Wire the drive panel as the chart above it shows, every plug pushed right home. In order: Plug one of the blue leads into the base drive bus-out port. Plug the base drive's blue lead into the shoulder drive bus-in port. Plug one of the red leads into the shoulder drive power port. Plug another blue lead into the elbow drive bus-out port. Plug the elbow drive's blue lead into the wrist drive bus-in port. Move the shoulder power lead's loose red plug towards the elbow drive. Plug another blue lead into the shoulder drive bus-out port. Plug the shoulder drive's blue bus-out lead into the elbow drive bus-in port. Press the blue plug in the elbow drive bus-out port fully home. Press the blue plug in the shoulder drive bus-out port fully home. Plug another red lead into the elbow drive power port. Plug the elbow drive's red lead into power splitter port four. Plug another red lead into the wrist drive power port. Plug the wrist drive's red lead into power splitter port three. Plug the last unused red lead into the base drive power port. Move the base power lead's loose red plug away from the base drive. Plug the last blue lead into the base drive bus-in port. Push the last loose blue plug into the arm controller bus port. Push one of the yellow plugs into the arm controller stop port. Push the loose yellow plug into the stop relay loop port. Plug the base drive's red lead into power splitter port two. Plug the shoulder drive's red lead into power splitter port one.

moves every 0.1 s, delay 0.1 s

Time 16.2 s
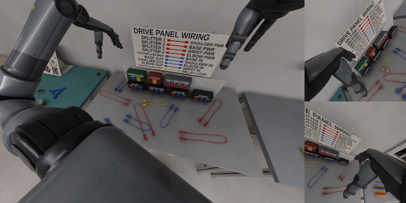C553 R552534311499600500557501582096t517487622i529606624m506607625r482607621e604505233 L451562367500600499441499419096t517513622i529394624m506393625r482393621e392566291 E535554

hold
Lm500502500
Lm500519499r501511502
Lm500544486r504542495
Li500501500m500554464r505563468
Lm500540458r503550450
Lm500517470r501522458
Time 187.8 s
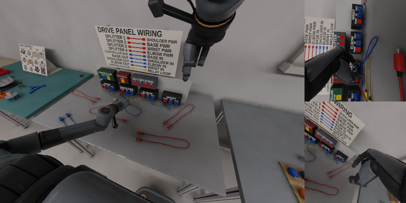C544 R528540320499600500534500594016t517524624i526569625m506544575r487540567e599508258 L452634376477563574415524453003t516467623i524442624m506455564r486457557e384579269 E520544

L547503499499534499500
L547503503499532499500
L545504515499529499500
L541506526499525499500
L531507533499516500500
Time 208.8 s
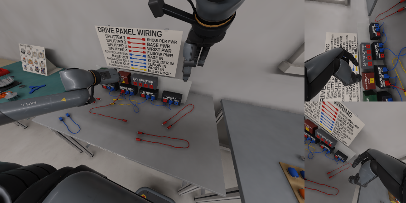C544 R528540320499600500534500594016t517524624i526569625m506544575r487540567e599509258 L448581371483563576408517465016t517476623i525431625m506456575r487460566e379542257 E520544

Le500506508
Le501505508
Le501504508
Le501504508
L500499500e500498499
L502499500e501498501
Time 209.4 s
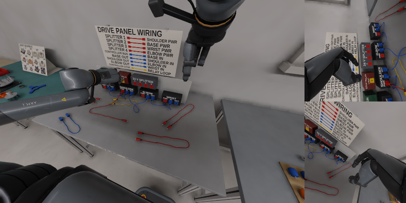C544 R528540320499600500534500594016t517524624i526569625m506544575r487540567e599509258 L448581371483563576408517465016t517476623i525431625m506456575r487460566e379542257 E520544

L502499500e501505510
Le501506509
Le500505508
Le500506508
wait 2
B500500502
B499500507
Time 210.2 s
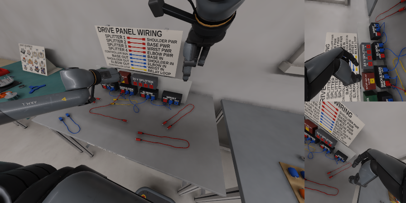C544 R528540320499600500534500594016t517524624i526569625m506544575r487540567e599509258 L448580371483563576408517465016t517476623i525431625m506456575r487460566e379542258 E520544

B497500517
B496500528
R498499499 L498500499 B495500539
L497500499 B493500548
R498500500 B491500557
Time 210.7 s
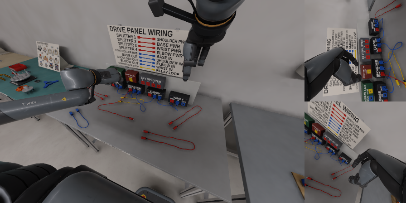C544 R528539320499600500534501594016t517524624i526569625m506544575r487540567e600509257 L448580371483563576408517465016t517476623i525431625m506456575r487460566e380542260 E520544

B490500564
L499499498 B490499570
R499499499 B489499575
L500500500500499500500 B488499579
L500500500 B488499581
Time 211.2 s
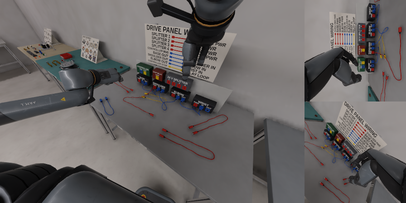C544 R528539320499600500534501594016t517524624i526569625m506544575r487540567e600509256 L448580371483563576408517465016t517476623i525431625m506456575r487460566e380542261 E520544

B488499583
B487499583
L500499499 B487499581
B488499577
B489499572
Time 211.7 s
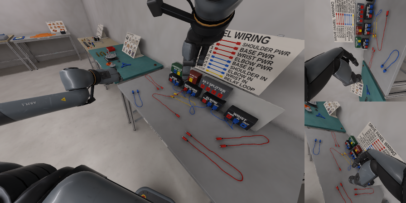C544 R528539320499600500534501594016t517524624i526569625m506544575r487540567e601509256 L448580371483563576408517465016t517476623i525431625m506456575r487460566e381542261 E520544

B490499566
B491499558
L502500500 B493499550
B494500541
R502500500 B495500531
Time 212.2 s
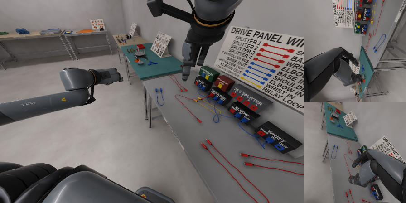C544 R528539320499600500534500594016t517524624i526569625m506544575r487540567e600509257 L448580371483563576408517465016t517476623i525431625m506456575r487460566e380542259 E520544

L502500501 B496500521
B498500511
R502501500 L502500501500501500500
hold
L501500500500500500500
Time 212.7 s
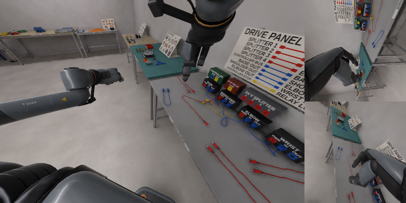C544 R528540320499600500534500594016t517524624i526569625m506544575r487540567e599509258 L448580371483563576408517465016t517476623i525431625m506456575r487460566e379542258 E520544

hold
hold
hold
E491500
E467500
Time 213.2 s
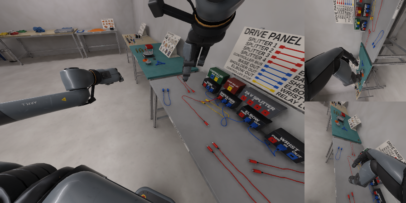C544 R528540320499600500534500594016t517524624i526569625m506544575r487540567e599509259 L448580371483563576408517465016t517476623i525431625m506456575r487460566e379542258 E520544

E434500
E401500
E378500
E368500
E374500
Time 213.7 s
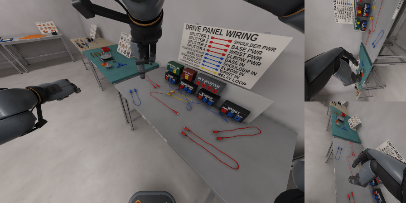C544 R487540322499600499492500600016t517524624i526569625m506544575r487540567e577509297 L393580335453563562431517430016t517476623i525431625m506456575r487460566e377542203 E495544

E395500
E429500
hold
hold
hold
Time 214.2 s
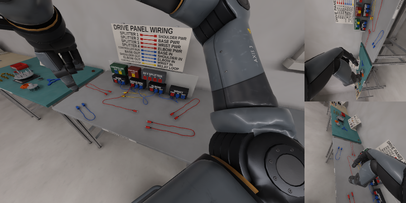C544 R446540306500600499449500586016t517524624i526569625m506544575r487540567e539509323 L356580277431563535469517407016t517476623i525431625m506456575r487460566e400542152 E470544

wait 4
Rt500499500i500502501
Rt499490501i501511502
Rt499477501i502524501
Rt500472499i502527499
Rt501475497i502523497
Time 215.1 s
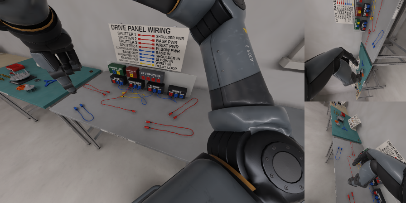C544 R445540306500600499448500586033t516513625i527582627m506544575r487540567e538509323 L356580276430563534470517406016t517476623i525431625m506456575r487460566e401542151 E469544

Rt501484497
hold
Ri500502499
Ri500501500
Rt500511502i499492501
R500499500t500516501i499485501
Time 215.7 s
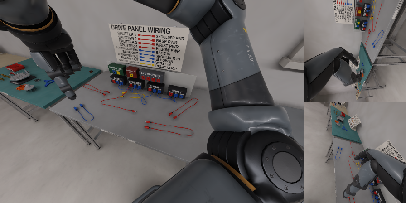C544 R445540306500600499448500586071t517487622i529605624m506544575r487540567e538509323 L356580276430563534470517406016t517476623i525431625m506456575r487460566e401542151 E469544

R500498500t500516497i499486499
Rt500512492i499488492
Rt500512485i499488485
Rt500511488i499489487
Rt500510492i499490492
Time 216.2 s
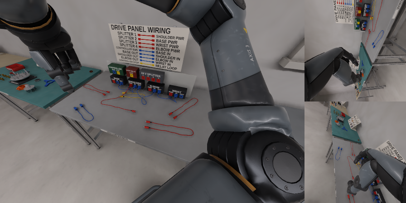C544 R445539306500600499448501586036t517511615i527581616m506544575r487540567e538509323 L356580276430563534470517406016t517476623i525431625m506456575r487460566e401542151 E469544

Rt500508498i500494499
R500501499499500500500t500503499i500497499m500500499r500500499
R499503497497500501500i500499500
R498505493494501502500t500502500i500497500
R497508490491502503500i500497500
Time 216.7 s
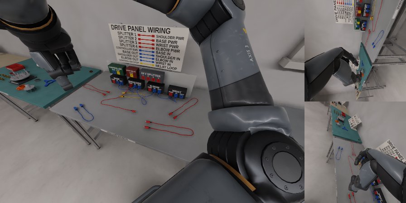C544 R445540305499600497448502585021t517521607i526572609m506544575r487540566e538509323 L356580276430563534470517406016t517476623i525431625m506456575r487460566e401542151 E469544

R495510486487502504500t500501500
R494512481482503504500t500503499i500496498m500500498r500500499
R494512477478504505500t499500500i500499500m500500501r500500501
R494511474475506505500t500502499i500497499m500499500r500501500
R494508471471508505500t500500501i500501501m500500501r500500501
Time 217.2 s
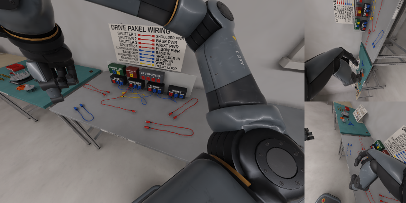C544 R442545296491595470452522585015t517524607i526567608m506544574r487540566e537515327 L356580276430563534470517406016t517476623i525431625m506456575r487460566e401542151 E469544

R495505469467509504500e498529512
R495500468463511503500i500502501e499533513
R496494469459513501500e500536512
R497488473456515499500t500500499e502537510
R498481478452517495500e504541509
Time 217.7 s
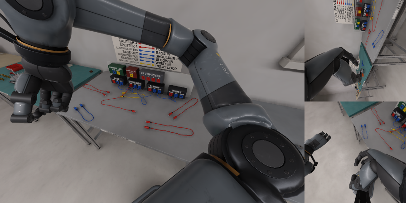C544 R439545277475559423464568564016t517524608i526568609m506544575r487540567e536530333 L356580276430563534470517406016t517476623i525431625m506456575r487460566e401542151 E469544

R498474485449518492500e504543507
R498469495446518489500e507548506
R499466507442518485500e509550502
R500465520439517481500e512551499
R502467534437514478500e514552495
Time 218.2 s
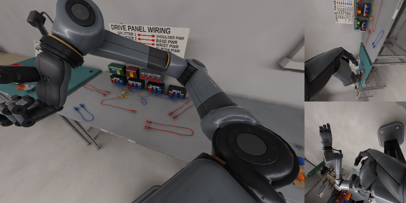C544 R436528272449482416490598486016t517524607i526569609m506544575r487540567e539553336 L356580276431563534470517406016t517476623i525431625m506456575r487460566e401542151 E469544

R503472548435511476500e516554491
R505479560432508475500e519553487
R508490571430504474500e522553482
R512503579429500475500e523552477
R516516584428496477500e524550473
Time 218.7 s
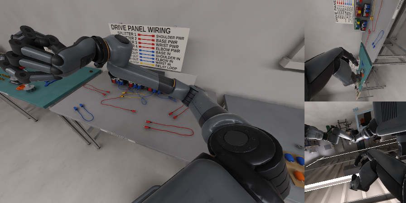C544 R438514302417447481511519402016t517524607i526569609m506544575r487540567e549579331 L356580276431563534470517406016t517476623i525431625m506456575r487460566e401542151 E469544

R521529586426493479500e525547469
R526541585426490483500
R531553580426489488500
R536564574426488493500
R542572566427488498500
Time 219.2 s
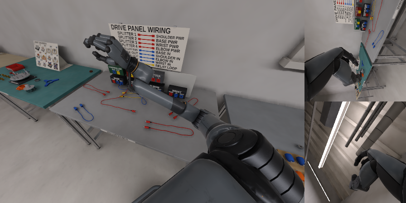C544 R449533348402486515508407465016t517524607i526569609m506544575r487540567e563602315 L356580276431563534470517406016t517476623i525431625m506456575r487460566e401542150 E469544

R547578557430490501500
R552582550436495501500
R559585545445502495500
R565582537459509484500
R566571527473511474500e540485472
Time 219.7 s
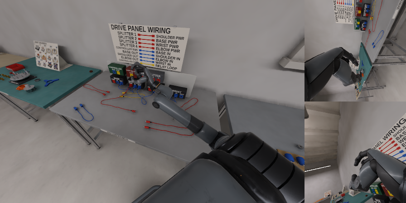C544 R476576377400503508505435576016t517524607i526569609m506544575r487540567e580612292 L356580276431563534470517406016t517476623i525431625m506456575r487460566e401542151 E469544

R564558516483508468500e538478480
R559547506488504466500e534475485
R554539498490501467500e530473488
R550532492491499470500e527472491
R546526487491496472500e523472493
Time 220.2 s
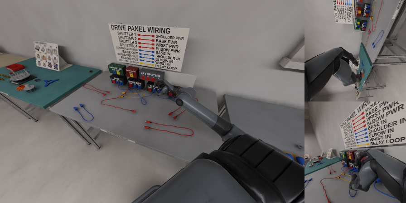C544 R510608384419557511489466594016t517524607i526569609m506544575r487540567e600600281 L356580276430563534470517406016t517476623i525431625m506456575r487460566e400542151 E469544

R542520485491495474500e520472495
R536515483491494477500e517473497
R531511482492494480500e514476497
R526508483493494483500e511478498
R522506485493494485500e508481500
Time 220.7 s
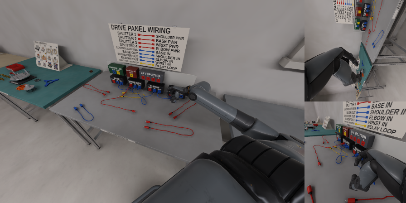C544 R532619375451587493471491595016t517524607i526569609m506544575r487540567e610586278 L356580276430563534470517406016t517476623i525431625m506456575r487460566e401542151 E469544

R518503487494494488500e506484501
R514502489495495491500
R510502491496497493500
R506500495498498495500
hold
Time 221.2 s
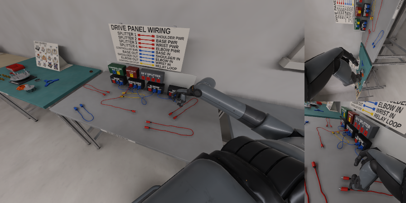C544 R542622367470594481462507592016t517524607i526569609m506544575r487540567e613579277 L356580276430563534470517406016t517476623i525431625m506456575r487460566e400542151 E469544

hold
R500500500
hold
hold
R503513507
R505526513
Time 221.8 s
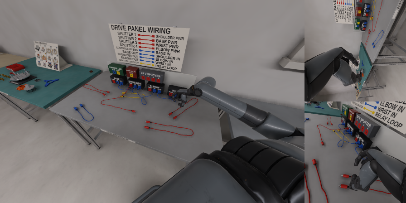C544 R543622367472594480461508592016t517524607i526569609m506544575r487540567e614578277 L356580276430563534470517406016t517476623i525431625m506456575r487460566e401542151 E469544

R506532517
R506532517
R505527514500499500500
R504519510
R502510505
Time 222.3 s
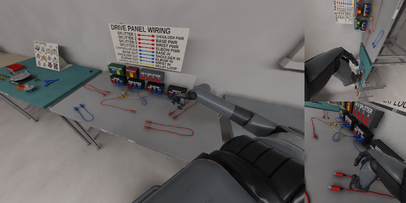C544 R546638375473594479460509591016t517524607i526569609m506544575r487540567e610582283 L356580276430563534470517406016t517476623i525431625m506456575r487460566e400542150 E469544

hold
R500500500
hold
R499501499t500502501i500497500
R491505491496500497500t500502500i500498499
R483510483491500493500i500498500
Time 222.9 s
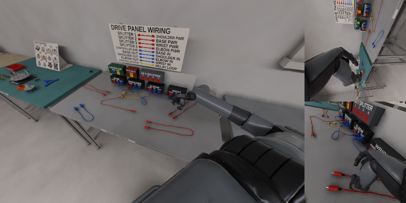C544 R546640376473594479461509592015t517525607i526568609m506544575r487540567e609583284 L356580276430563534470517406016t517476623i525431625m506456575r487460566e401542151 E469544

R481515481491500492500t500501499i500498499
R483519484492500494500t500504499i499496499m500500498r500500498
R489519490495500497500t500499500i500499500m500499500r500501500
R496516496t500499501i500501501m500500501r500500501
R500510499t500499501r500500501
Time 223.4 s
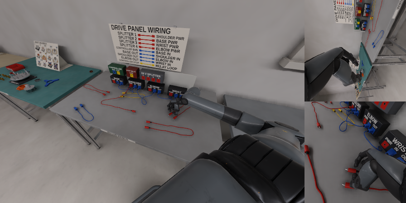C544 R539648368482593466462525589009t517528607i526564608m506544574r487540566e607584288 L356580276430563534470517406016t517476623i525431625m506456575r487460566e401542151 E469544

hold
hold
hold
R500501500t500501500i500499500
R500502500t500504499i500497499m500500498r500500498
Rt500505500i500495500m500499500r500500499
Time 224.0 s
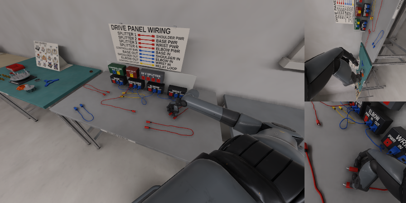C544 R538651367482593466462525589011t517527608i526565609m506544575r487540567e607585288 L356580276430563534470517406016t517476623i525431625m506456575r487460566e401542151 E469544

Rm500500501r500500501
Ri500496500m500500501r500500501
Rt500501500i500495500
Rt500501500i500495500
Rt500503500i500498500
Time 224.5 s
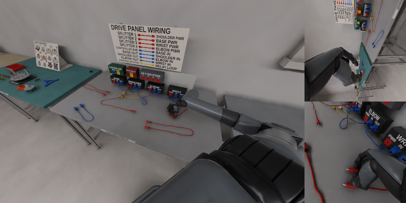C544 R538651367482593467462525589003t518532608i525559609m506544575r487540567e607585288 L356580276430563534470517406016t517476623i525431625m506456575r487460566e401542151 E469544

Rt500501499m500500499
Rt501503498i500498498m500500497r500500498
Rt501504497i500496497r500500497
Rm500500497r500500497
Rt500505498i499495498m500500497r500500497
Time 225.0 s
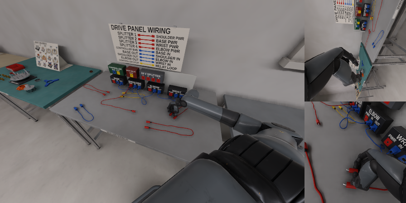C544 R538651367482593466462525589001t518533607i525557608m506544573r487540565e607585288 L356580276430563534470517406016t517476623i525431625m506456575r487460566e401542151 E469544

Rt500503499i500496499m500500497r500500497
Rt500502500i500498500m500500497r500500497
Rm500500497r500501498
Rt501503499i500497499
R500498500r500501499
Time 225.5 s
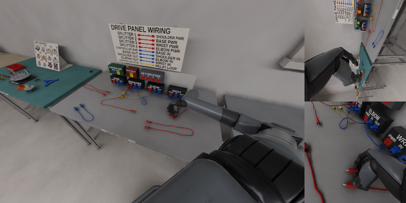C544 R538651367482593466462525589001t517532607i525557609m506544568r487541560e607585288 L356580276430563534470517406016t517476623i525431625m506456575r487460566e401542151 E469544

R500495500500501500500t501504499i500496498
R500486500500507500500m500500499
R498479500500513500500r500500499e506492496
R494478501500522500500e504497495
R489481502500530500500t501505498i500495498
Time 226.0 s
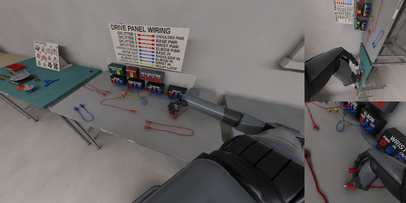C544 R538646367479593468471525592001t517533608i525556609m506544566r487542559e608583287 L356580276430563534470517406016t517476623i525431625m506456575r487460566e401542150 E469544

R485488503500534500500t501506498i500495497m500501498r500501499
R482494504500535500500i500494497r500501498
R481498504500535500500t501507497i499493496
R481500504500534500500t501508497m500500499
R480502504500534500500i499492495
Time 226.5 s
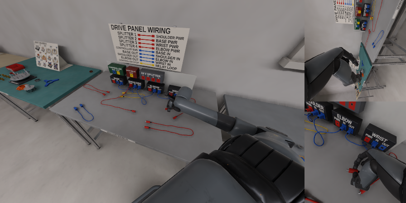C544 R530640370465593486530525592001t517533608i525556609m506545564r486543557e603592288 L356580276430563534470517406016t517476623i525431625m506456575r487460566e401542151 E469544

R481505503500534500500
R485513502500534501500t502508496e469524513
R487520502500533501500e468522510
R483521505500523500500
R476517508500511500500
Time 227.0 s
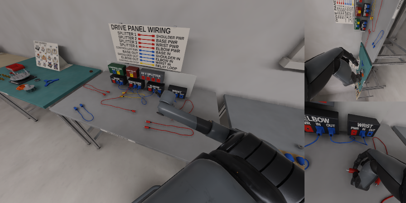C544 R521645372463592510578525557001t517533608i525556609m506545564r486543557e587605294 L356580276430563534470517406016t517476623i525431625m506456575r487460566e401542151 E469544

R476511508t501507497i499493496
R480505507500501500500t501504498i500496497
R489502504t500501499i500498499
Rt500499500i500501500
Rt500499500
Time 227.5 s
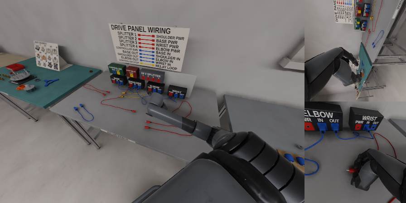C544 R511651376465593513584525548001t517533608i525556609m506545564r486543557e576609299 L356580276430563534470517406016t517476623i525431625m506456575r487460566e401542150 E469544

Rt500498500i500502500
Rt500497500i500503500
Rt501495500i501507500m500500502r500499501
Rm500499505r500499505
Rt500499500m500500506r500499505
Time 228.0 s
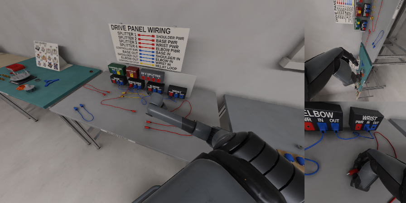C544 R511651376464593513584525548007t517529608i525561609m506545564r487542557e576609299 L356580276430563534470517406016t517476623i525431625m506456575r487460566e401542151 E469544

Rt500501500i500501500m500500506r500499506
Rt500498500i500503500m500500506r500499505
R500498500t500496500i500504500r500499504
R500496500
R500488500m500500501
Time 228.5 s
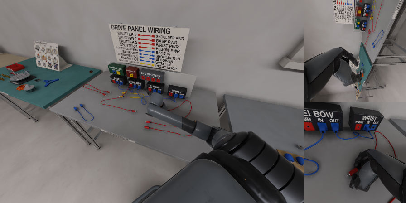C544 R511650376464593513584525548013t517526608i526567609m506544574r487540566e576609299 L356580276430563534470517406016t517476623i525431625m506456575r487460566e401542151 E469544

R500481500
R500477500
R500477500e501495507
R500485500
hold
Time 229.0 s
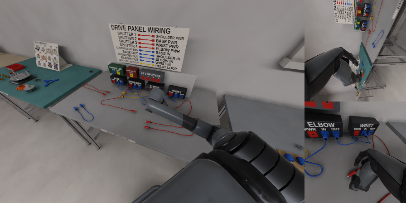C544 R511641376464592513584525549016t517524608i526569609m506544575r487540566e576608301 L356580276430563534470517406016t517476623i525431625m506456575r487460566e401542151 E469544

hold
hold
R500498501498485498500
R500495501497470495500
R500494502498465494500
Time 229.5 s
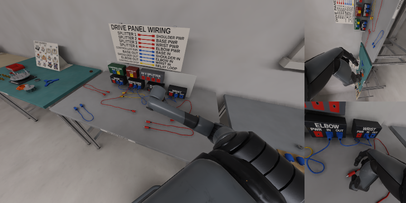C544 R511639376465593506576525560016t517524608i526569609m506544575r487540566e577606302 L356580276430563534470517406016t517476623i525431625m506456575r487460566e401542151 E469544

R499495502498464495500e520479505
R499496501498464495500e519478505
R499496501500465495500
R498496501501465495500
R498495501501464494500
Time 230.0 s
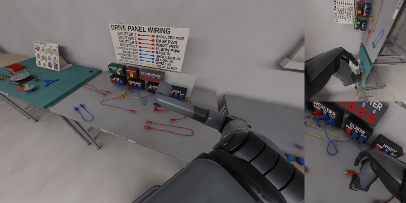C544 R510637376478596485526521594016t517524608i526569609m506544575r487540566e587596305 L356580276430563534470517406016t517476623i525431625m506456575r487460566e401542151 E469544

R498495500502464494500
R498496500503465495500
R497497499504465496500
R497497499504464497500
R498497499505464497500
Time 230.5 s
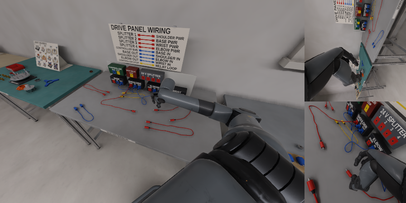C544 R510634376500598482463517591016t517524608i526569609m506544575r487540566e592587307 L356580276430563534470517406016t517476623i525431625m506456575r487460566e401542151 E469544

R498497500505465498500
R498497500505465498500
R497498499506465499500
R497499499506464500500
R498499499506464501500
